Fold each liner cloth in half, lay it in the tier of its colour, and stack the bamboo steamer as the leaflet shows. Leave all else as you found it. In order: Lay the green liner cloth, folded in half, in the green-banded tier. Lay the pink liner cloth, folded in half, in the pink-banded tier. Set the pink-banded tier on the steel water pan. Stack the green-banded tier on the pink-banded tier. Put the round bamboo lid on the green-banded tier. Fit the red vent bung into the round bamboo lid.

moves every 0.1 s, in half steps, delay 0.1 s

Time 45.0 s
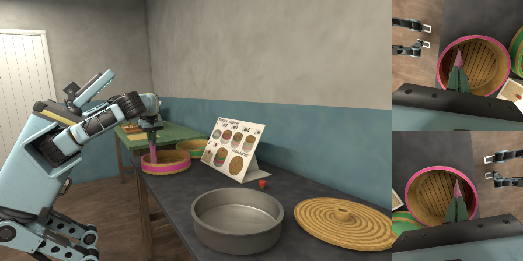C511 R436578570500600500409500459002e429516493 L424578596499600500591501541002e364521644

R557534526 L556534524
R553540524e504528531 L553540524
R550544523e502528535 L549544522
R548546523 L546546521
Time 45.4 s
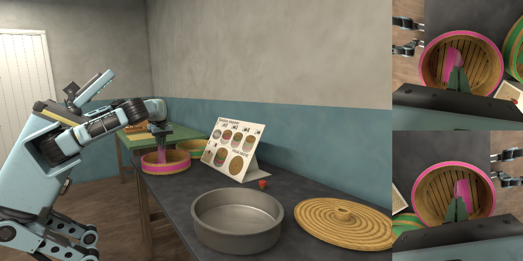C511 R447586575500600500409500459002e431523500 L436586601499600500591501541002e369528641

R544550521 L544550521
R543552519 L543552519
R539554517 L539554517
R533554516 L535554515
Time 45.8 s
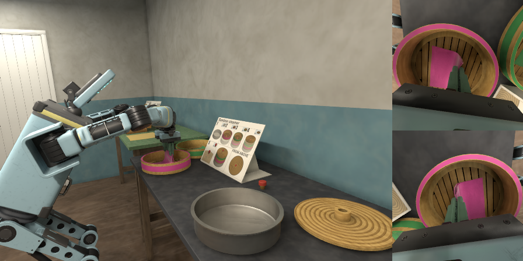C511 R457597580500600500409500459002e431531507 L445597606499600500591501541002e375535636

R527552515 L529552514
R522548511 L524548510
R518540509 L519540506
R513532505500500500526 L513532505500500500526
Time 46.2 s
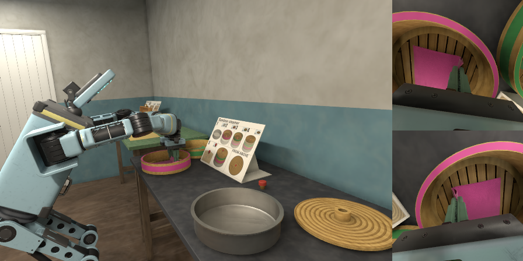C511 R463608583500600500409500459002e431539513 L451608608500600500591500541002e378543632

R507518503 L507520503
R503506500
hold
hold
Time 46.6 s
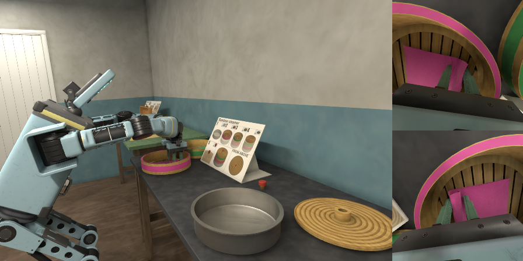C511 R464611583500600500409500459028e430543515 L453611609499600500591500541028e380546630

hold
R516496509 L516496509
R530490515 L530490515
R526468513 L527468511
R513442505500498500504 L513442505500500500505
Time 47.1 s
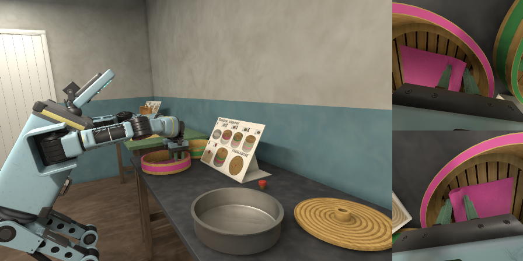C511 R467610585500600500409500459028e429544519 L456610611500600500591500541028e381547626

R504416499502496499500 L502414503500504497500
R498406494502490499503 L494406502502510499500
R495420482500472500500 L483420507500528500500
R492444471498454501500 L474446511498546501504
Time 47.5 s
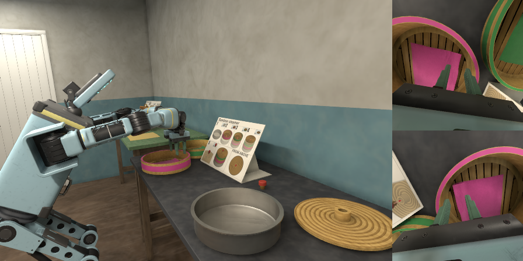C511 R469594585500600501411500455035e427537520 L457594612500600500592500538033e381540624

R493470469500446500500 L468472517500552500500
R490488468500444500504 L469488514500554500500
R489498466500444500500 L468496513500556500500e475484542
R489500466500444500500 L468498513500556500503
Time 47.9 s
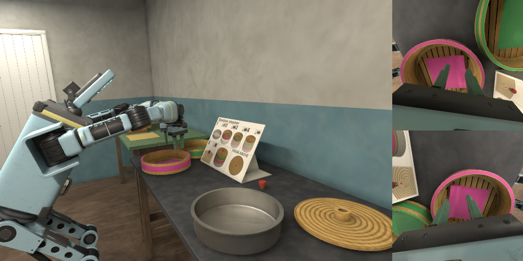C511 R467586578500600500433500425039e430531510 L451586614500600500600500502037e376535633

R492500467500446500500 L468500513500554500500
R490502468498446501503 L468502513498554501500
R490502468498444501500 L469500514498556501500
R490500468500444500500e507492461 L469500514501556502503
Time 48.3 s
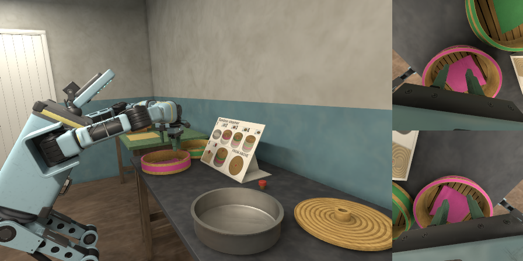C511 R465586571500600500469500405042e433530501 L444586617501600500592499461040e371533642

R490498465501446502500 L468500513501554502500
R490500465501446502503 L468500513500554500500
R490502468500446500500 L469502514500554500500
R491502472500448500500 L470502513500550500503
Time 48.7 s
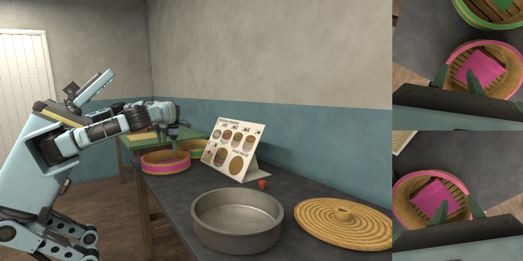C511 R463586564500600501510501401045e435530492 L437586620501600500569500427043e365533649

R492510479500460500500 L477510509500540500500
R496518483498474501500 L485518506500528500500
R499520491498486501500 L493520505498514501500
R499514498 L498514501
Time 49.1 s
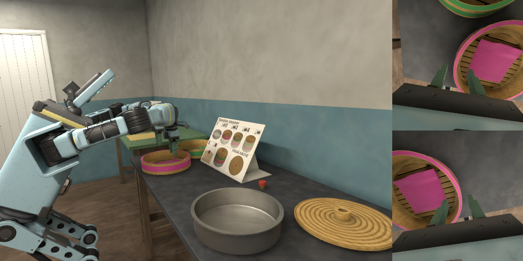C511 R461588559500600500540500408045e435531486 L432588622501600500544500410046e361534654

R498508501 L500508500500500500500
hold
hold
hold
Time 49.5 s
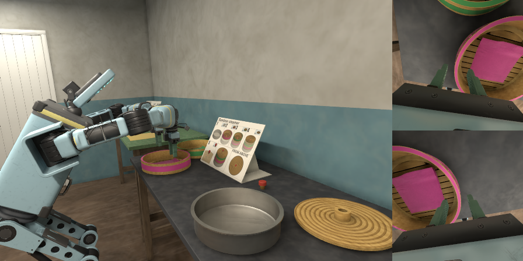C511 R461590559500600500542500409045e436532486 L431590622501600500542499409046e361535654

R500520497 L499520498
R499542496 L497540495501500502500
R499558496 L497558495
R499560498 L499560496
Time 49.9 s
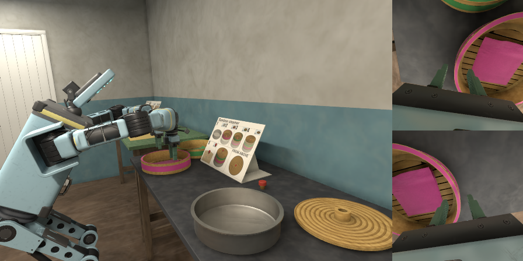C511 R461596558500600500542500409045e436534486 L431596622500600500542500409046e361537654

R500554500 L499552498
R500540500 L500538500
R500524500 L498526501
R500514500 L500516500
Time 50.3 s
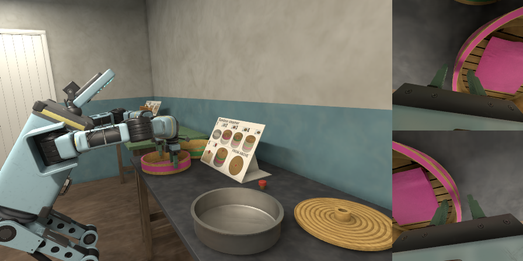C511 R461606558500600500542500409045e437540486 L431606622500600500542500409046e362543655

R500506500
R500502500
R500500500500500500460 L500500500500500500460
R500500500500500500460 L500500500500500500460
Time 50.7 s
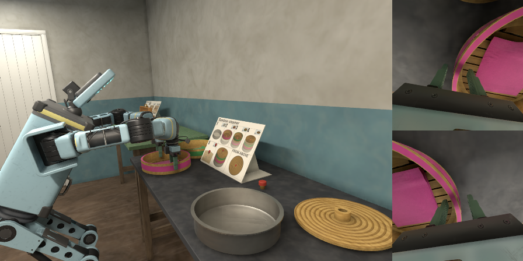C511 R461607558500600500542500409045e437541486 L431607622500600500542500409045e362544655

R500500500500500500460 L500500500500500500462
R500500500500500500468
hold
hold
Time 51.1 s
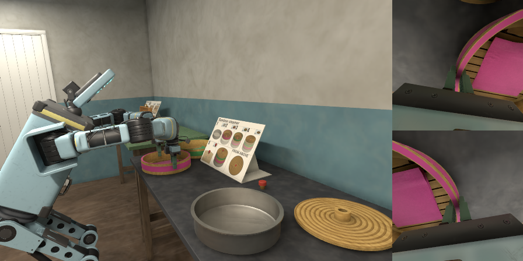C511 R461607558500600500542500409010e437541486 L431607622500600500542500409010e362544655

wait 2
R498476501e497480500 L500476497e503498498
R498450501 L499448498e497470500
R496420505 L494420502e493450497
R490408510 L486408507e485450503
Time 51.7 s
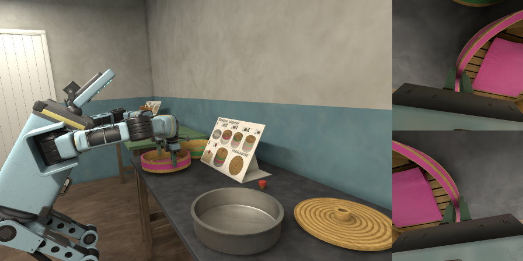C511 R461603558500600500542500409010e437538485 L431603622500600500543500410010e362542655

R477408526500496497500 L466410521500498500500
R460426540499494498500 L444426534500496500500
R446450555499492498500 L425452547500494500500
R440474561499490498500 L417474553501492502500
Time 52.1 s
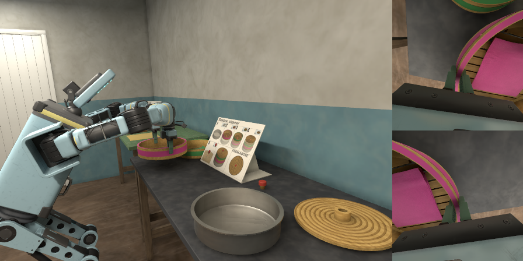C511 R456585563500600501544501410010e435529489 L424585626500600500545500411010e354533659

R435492565500490500500 L411490554500492503500
R435498565500490500500 L411496554500492503500
R435500565499490498500e481488560 L413498553500492503500e408504540
R437498561499490498500 L416498551500492500500
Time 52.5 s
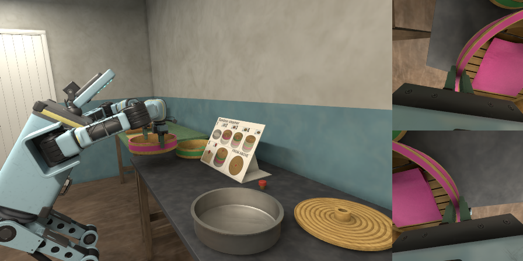C511 R442582577499600501550501414010e432527500 L406582637500600500552500414010e336533670

R451498549499492498500 L431498541500494500500
R465500534499494498500 L452498529501496502500
R484500516 L476498514
R498500504
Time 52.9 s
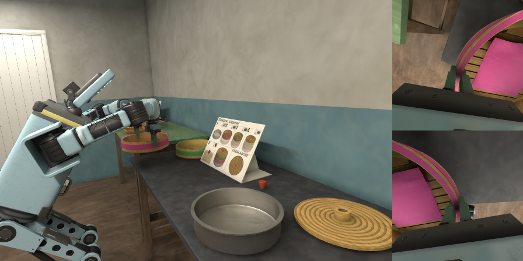C511 R430582588500600500555501417010e428526511 L391582646500600500557500417010e320535676

hold
hold
L497498500
B505497494
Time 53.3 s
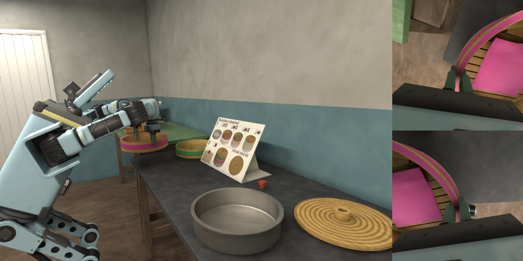C511 R430582589499600501556501417010e428526511 L390582647500600500557500418010e320535676

B513493482
L504500499 B521487469
B529482458
B537477448
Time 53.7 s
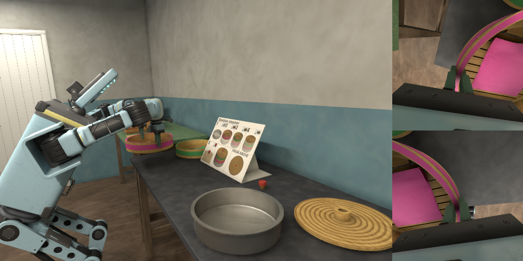C511 R440582580500600501550501414010e433526505 L404582641500600500552500414010e332535675

B543473438
B547469431
B550467427
B552466424
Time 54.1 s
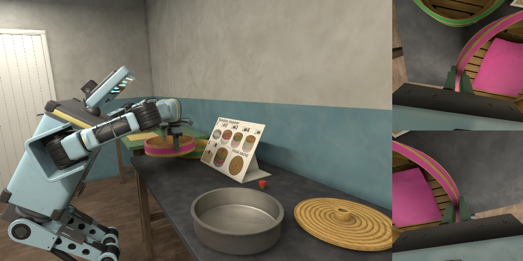C511 R470582551500600501533501406010e447526480 L446582617500600500534500406010e378535665

R500498497499500498500 B552466423
B551466425
B549468429
B545470434
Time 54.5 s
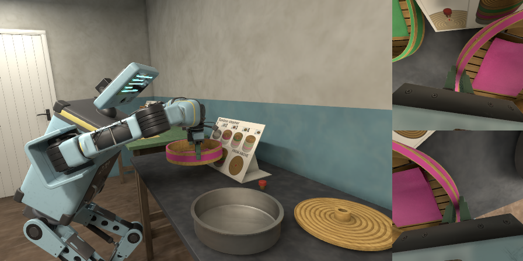C511 R497582508500600501511501401010e458526445 L488582578500600500512500401010e433535641

B540474442
B533479452
L495496503500502500500 B526484462
B518490474
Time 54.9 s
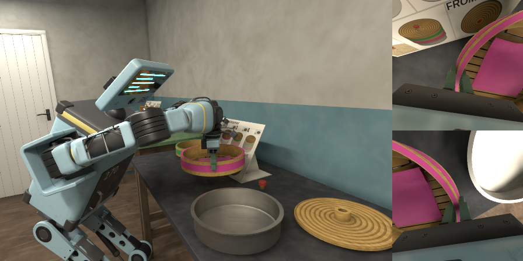C511 R510582474500600501494501400010e461526416 L513582544500600500496500400010e472535613

B509495487
L496498505
hold
hold
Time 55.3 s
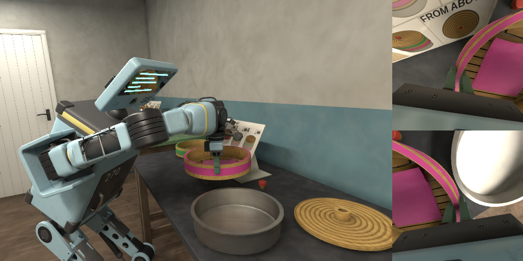C511 R511582467500600501491501400010e461526408 L517582537500600500492500400010e481535605

hold
hold
hold
hold
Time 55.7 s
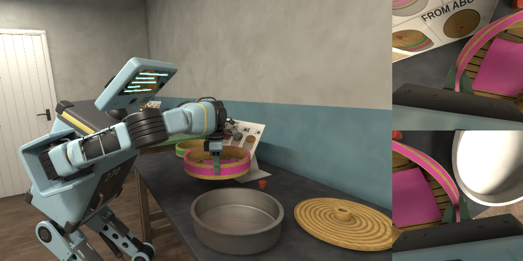C511 R511582467500600501491501400010e461526409 L517582537500600500492500400010e481535605

R503500476500500500500 L503498476500500500500
R505500448 L505498448
R507500419 L507498419
R510498403 L509498404
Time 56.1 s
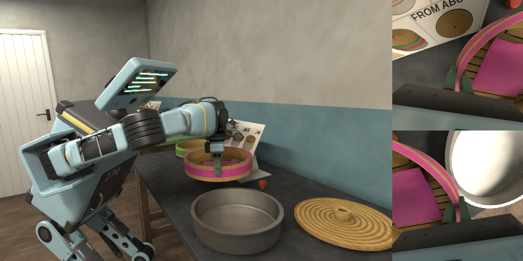C511 R512582460500600501491501400010e460527405 L518582530500600500493500400010e484534601

R511498397 L511498397e543482411
R512498394 L510500395500504500500e538484408
R512498394 L510500395e533488407
R512498394 L510500395e527492403
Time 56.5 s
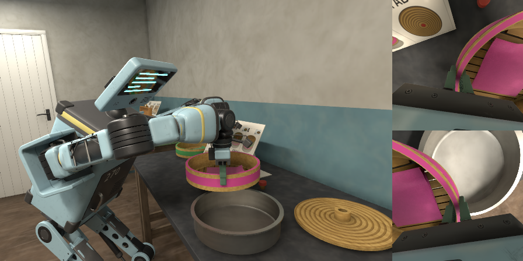C511 R514582438500600501491501400010e454528391 L520582508500600500493500400010e493531583

R513496396 L510498395e522496399
R513498396 L510500395e515498399
R511498400 L511500400499504498500e510498398
R510500405 L510502405
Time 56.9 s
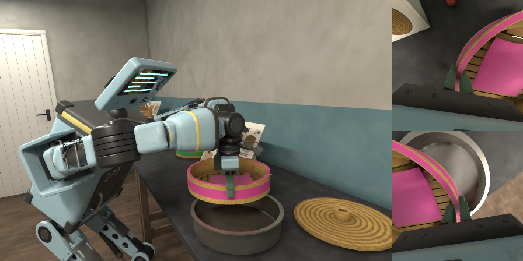C511 R517582415500600501492501400010e448530382 L523582485500600500493500400010e498530561

R508504421 L507506419
R509508435 L506508435500504500500
R507512447 L507514447
R505514455 L505518455
